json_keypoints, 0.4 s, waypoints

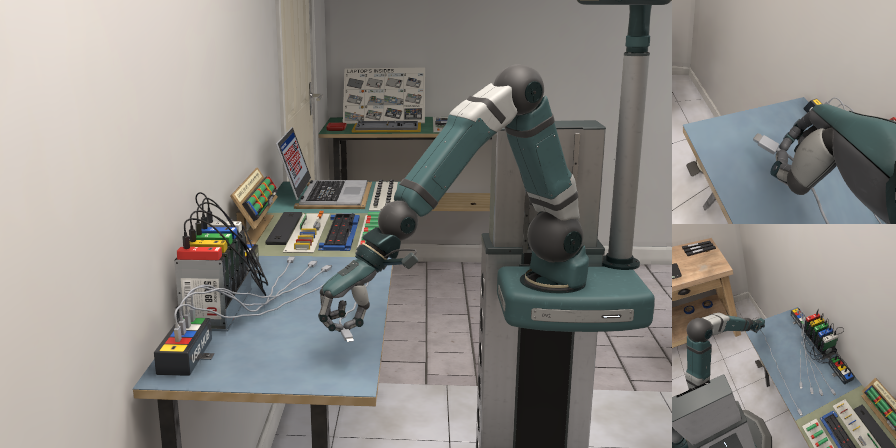R 356 -440 60, 17 -3 -99, 36 -93 9, 0, tips 18 37 106, 19 53 108, 6 45 66. Base. Camera 1710 -327 681, -95 -8 -29, -8 100 -2
{"arm": {"points": [335.3, -436.9, 177.9, 352.0, -430.7, 58.9, 359.3, -449.3, 60.6], "thumb": [17.9, 37.1, 106.1], "index": [19.3, 52.7, 107.8], "middle": [6.4, 44.5, 66.1]}, "base": [0.0, 0.0, 0.000]}

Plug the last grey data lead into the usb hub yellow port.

{"arm": {"points": [354.5, -452.8, 217.2, 358.3, -469.7, 98.0, 369.6, -486.0, 102.4], "thumb": [18.4, 43.6, 103.0], "index": [20.3, 47.3, 104.6], "middle": [6.4, 44.5, 63.3]}, "base": [0.1, 0.0, 0.000]}
